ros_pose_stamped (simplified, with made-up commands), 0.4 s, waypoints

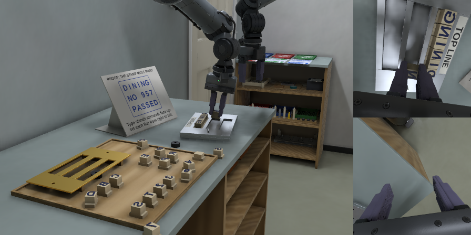R 249 -309 113, 0 0 -100, -59 -81 0, 74. L 287 -20 47, 13 3 -99, 97 19 14, 20. Base. Camera -116 1145 382, 41 -87 -28, -91 -42 -1
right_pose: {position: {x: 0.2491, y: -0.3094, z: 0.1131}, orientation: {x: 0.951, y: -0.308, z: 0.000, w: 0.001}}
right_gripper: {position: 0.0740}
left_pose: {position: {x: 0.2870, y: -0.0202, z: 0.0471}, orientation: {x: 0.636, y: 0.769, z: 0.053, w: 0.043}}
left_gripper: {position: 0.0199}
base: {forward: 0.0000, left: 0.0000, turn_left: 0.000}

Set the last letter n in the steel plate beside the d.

left_pose: {position: {x: 0.2866, y: -0.0205, z: 0.0440}, orientation: {x: 0.636, y: 0.769, z: 0.054, w: 0.043}}
left_gripper: {position: 0.0100}
base: {forward: -0.0001, left: 0.0001, turn_left: 0.000}
